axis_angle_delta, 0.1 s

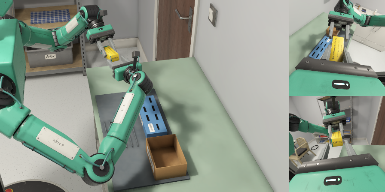R 518 79 311, -33 94 -8, 94 33 -1, 52. L 499 139 316, 29 -81 -52, -94 -34 0, 37. Base. Camera 352 -1312 1214, 16 77 -61, 98 -19 2

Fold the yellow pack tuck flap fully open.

right position: 0.0 0.3 -0.2
left position: 0.0 0.0 0.0; gripper: 3.1
base: 0.0 0.0 0.0
